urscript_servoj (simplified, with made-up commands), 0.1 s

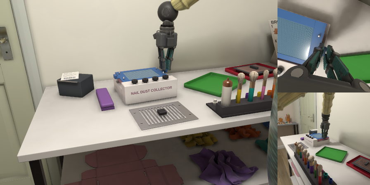R joints 128 21 36 95 -47 -53 55, 793 -108 103, 1 6 -100, -23 -97 -6, 11. Torso joints 531. Base. Camera -53 512 387, 81 -46 -37, -50 -86 -4
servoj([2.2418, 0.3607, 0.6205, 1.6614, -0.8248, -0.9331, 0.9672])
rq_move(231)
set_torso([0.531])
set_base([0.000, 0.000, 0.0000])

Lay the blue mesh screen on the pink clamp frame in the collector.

servoj([2.2410, 0.3608, 0.6203, 1.6606, -0.8245, -0.9330, 0.9663])
rq_move(208)
